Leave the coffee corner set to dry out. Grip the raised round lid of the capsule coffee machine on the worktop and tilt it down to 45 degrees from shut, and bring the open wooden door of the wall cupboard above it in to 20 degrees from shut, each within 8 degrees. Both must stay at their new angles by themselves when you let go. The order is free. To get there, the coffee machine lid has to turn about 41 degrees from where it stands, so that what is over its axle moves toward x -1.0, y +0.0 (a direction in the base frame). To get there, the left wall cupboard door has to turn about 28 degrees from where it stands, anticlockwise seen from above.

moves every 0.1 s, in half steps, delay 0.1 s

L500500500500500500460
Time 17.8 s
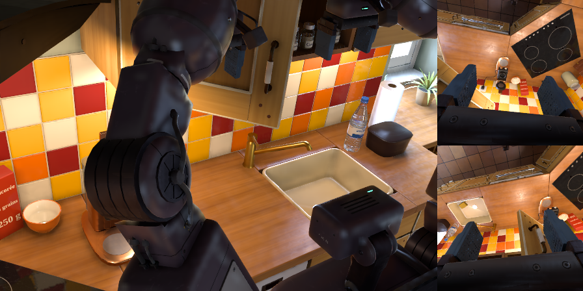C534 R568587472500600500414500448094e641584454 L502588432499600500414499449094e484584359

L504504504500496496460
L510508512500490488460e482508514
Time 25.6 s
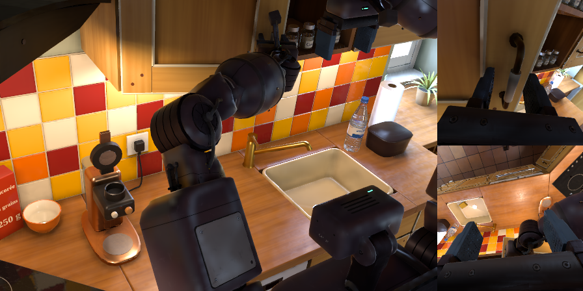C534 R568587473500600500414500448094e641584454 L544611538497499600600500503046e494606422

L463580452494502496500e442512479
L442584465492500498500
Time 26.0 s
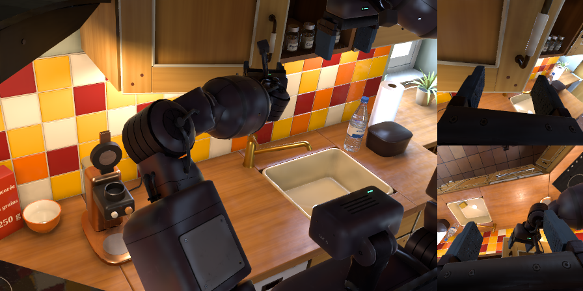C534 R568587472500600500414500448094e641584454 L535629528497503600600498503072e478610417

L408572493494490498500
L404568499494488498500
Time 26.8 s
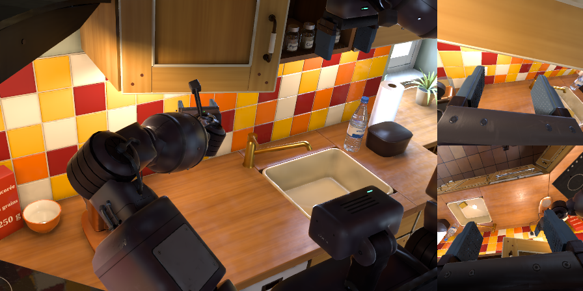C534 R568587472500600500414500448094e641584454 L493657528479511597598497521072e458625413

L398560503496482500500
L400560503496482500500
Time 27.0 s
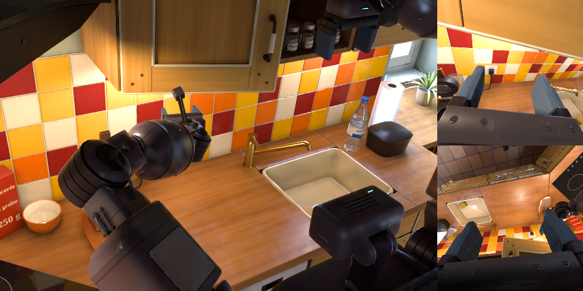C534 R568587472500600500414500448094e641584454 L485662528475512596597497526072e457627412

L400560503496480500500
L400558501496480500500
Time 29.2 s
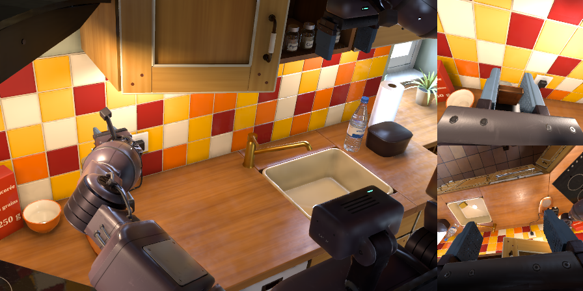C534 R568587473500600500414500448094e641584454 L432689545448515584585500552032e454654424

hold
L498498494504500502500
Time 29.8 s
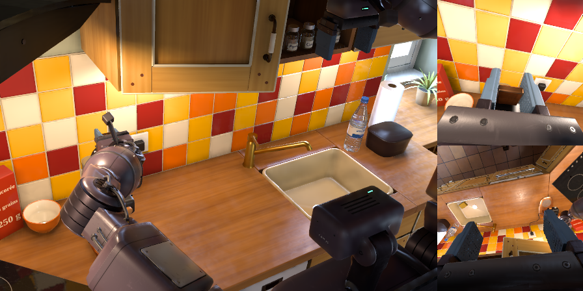C534 R568587472500600500414500448094e641584454 L434689543448505585585500552032e453654423

L514504468524498516500
L514506466526498518500
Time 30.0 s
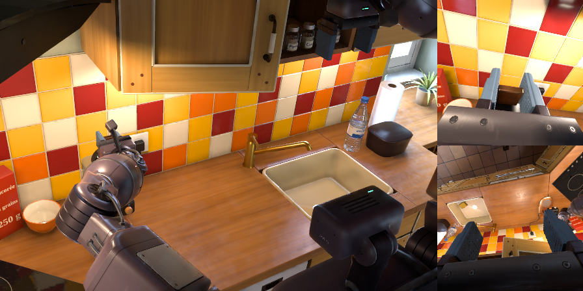C534 R568587472500600500414500448094e641584454 L436689539448491585586499552032e450658420

L514510466526498518500
L514512466526498518500
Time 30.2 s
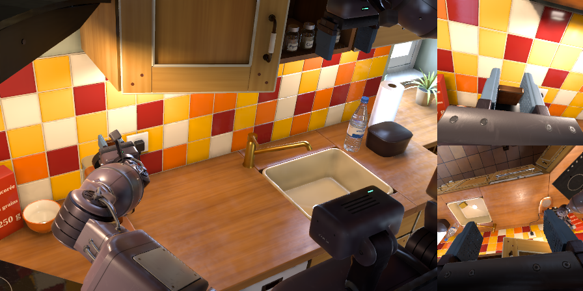C534 R568587472500600500414500448094e641584454 L438689535449479584586499552032e448661419

L514514468526498516500
L512516468524498516500
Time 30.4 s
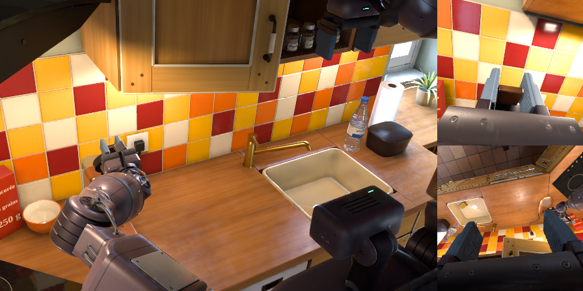C534 R568587472500600500414500448094e641584454 L440690532451470582586499551032e448663419

L512518470524498516500
L510518474520498514500
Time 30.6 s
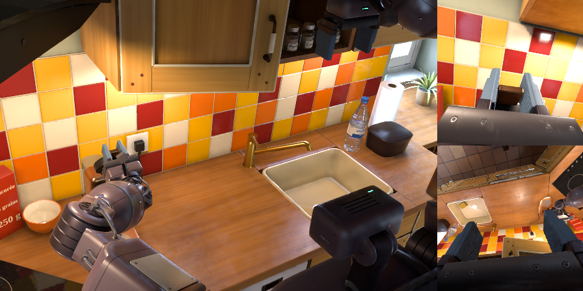C534 R568587473500600500414500448094e641584454 L442691529453459578586498551032e447667419

L508518480516498512500
L504514486510498508500
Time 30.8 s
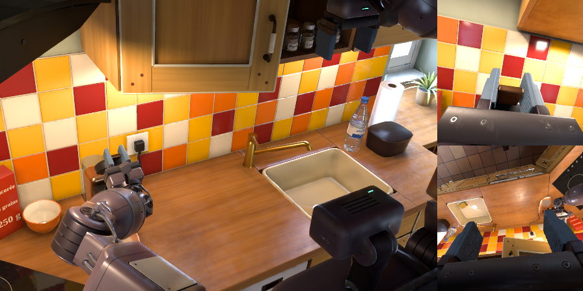C534 R568587472500600500414500448094e641584454 L444693526455449573586498551032e447672420

L500512490506498504540
hold
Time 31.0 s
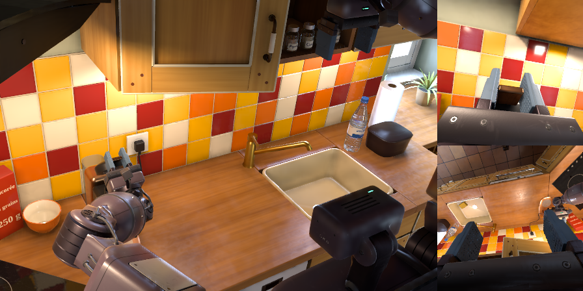C534 R568587472500600500414500448094e641584454 L444693525456446572586498551032e448673420

hold
L496506498
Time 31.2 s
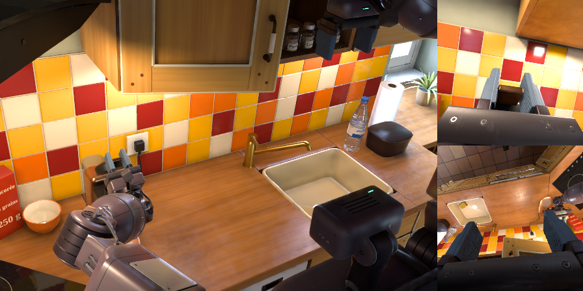C534 R568587472500600500414500448094e641584454 L444693525457445571586498551032e448673420

hold
hold
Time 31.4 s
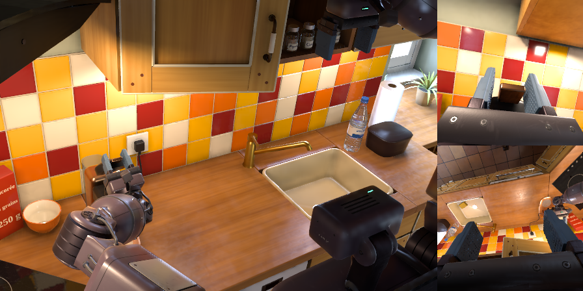C534 R568587472500600500414500448094e641584454 L444694525456446572586498552052e448673420

hold
hold
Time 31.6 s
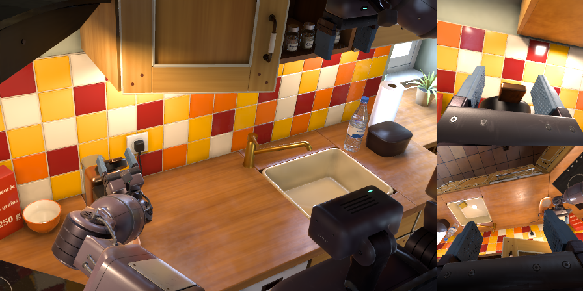C534 R568587472500600500414500448094e641584454 L444694525456446572586498552072e447673420

hold
hold
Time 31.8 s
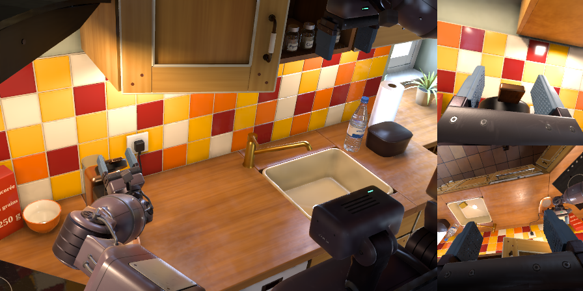C534 R568587472500600500414500448094e641584454 L444694525456446572586498552072e447673420

L508510488e498496496
L518520472e494498494
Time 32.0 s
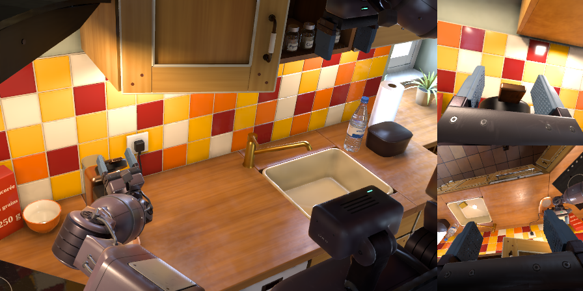C534 R568587473500600500414500448094e641584454 L444694525456446572586498552072e447673420

L528534456
L533542446500500502522
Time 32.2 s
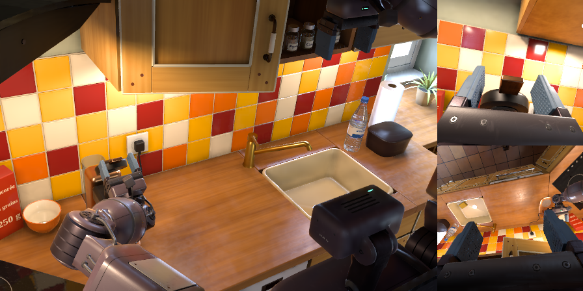C534 R568587472500600500414500448094e641584454 L447698519456446572586498552072e446673418

L537546440
L535544442
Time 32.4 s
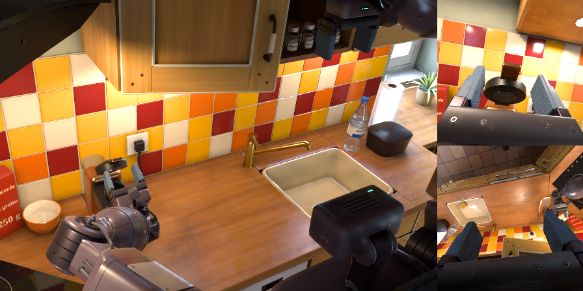C534 R568587473500600500414500448094e641584454 L450702515456446572586499552072e445674417

L529536454e494516492
L522526468e496508494
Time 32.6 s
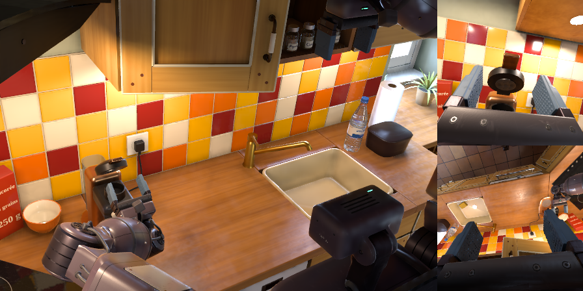C534 R568587472500600500414500449094e641584454 L454706508456446572586499552084e444677415

L512512484e500504500
L502504494
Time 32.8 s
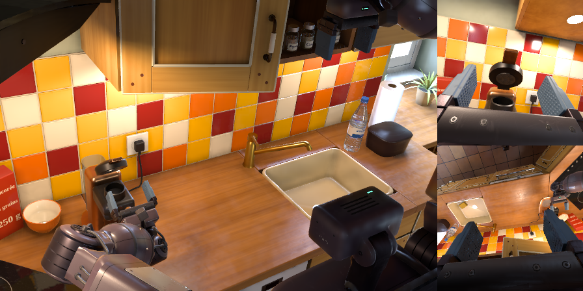C534 R568587473500600500414500448094e641584454 L456709505456446572586499552094e443678415

hold
hold
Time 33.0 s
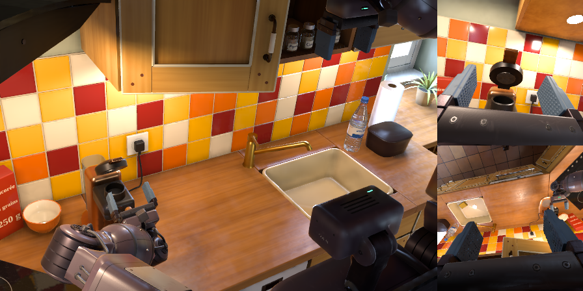C534 R568587472500600500414500448094e641584454 L456709505456446572586499552094e443678415

hold
hold
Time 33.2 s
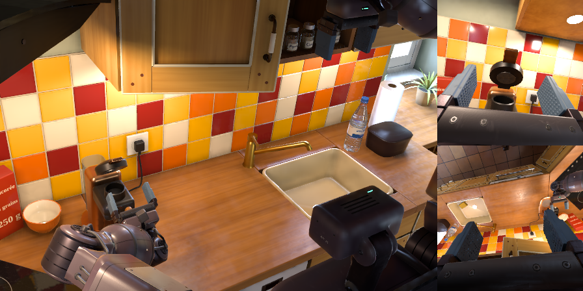C534 R568587473500600500414500448094e641584454 L456709505456446572586499552094e443678415

hold
hold
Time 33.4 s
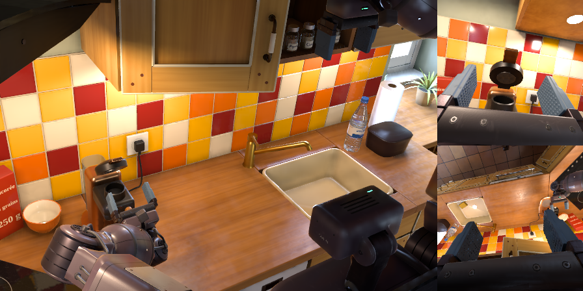C534 R568587472500600500414500448094e641584454 L456709505456446572586499552094e443678415

hold
hold
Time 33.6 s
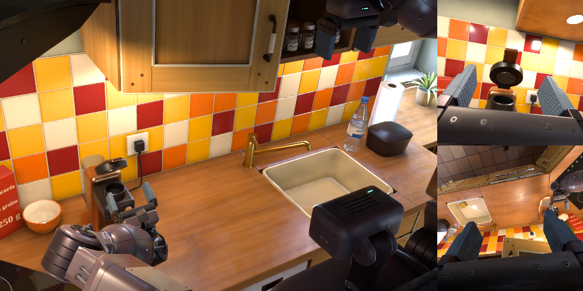C534 R568587472500600500414500448094e641584454 L456709505456446572586499552094e443678415

hold
hold
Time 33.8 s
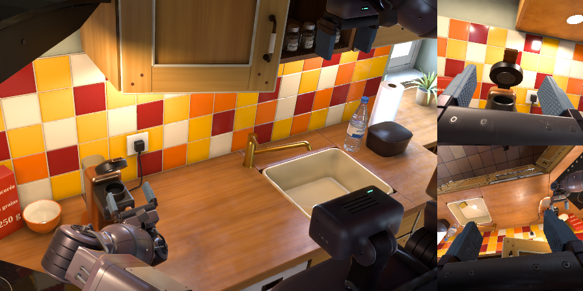C534 R568587473500600500414500448094e641584454 L456709505456446572586499552094e443678415

done
